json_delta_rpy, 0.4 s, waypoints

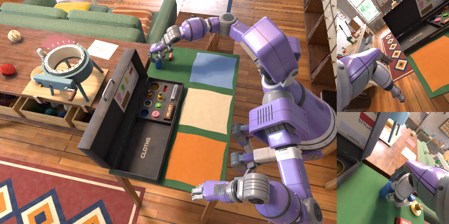R 694 -281 60, 0 0 -100, 100 -5 0, 34, tips 14 20 124, 24 68 126, 6 70 125, -10 41 60. L 325 482 208, 0 0 -100, -100 0 0, 96, tips 15 12 123, 21 -106 124, 4 -106 125, -13 -107 122. Base. Camera 401 717 1096, 13 -53 -84, -98 -18 -4

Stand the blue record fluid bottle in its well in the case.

{"right": {"position": {"x": -0.1, "y": -0.1, "z": 16.8}, "grip": 0.21, "thumb": {"thumb_x": 2.5, "thumb_y": 20.1, "thumb_z": -4.6}, "index": {"index_x": -1.6, "index_y": -11.7, "index_z": -2.9}, "middle": {"middle_x": -0.1, "middle_y": -7.5, "middle_z": -2.7}, "ring": {"ring_x": 0.0, "ring_y": 1.8, "ring_z": -3.6}}, "left": {"position": {"x": -0.1, "y": 0.0, "z": 0.0}}, "base": {"forward": 0.0, "left": -0.1, "turn_left": 0.0}}
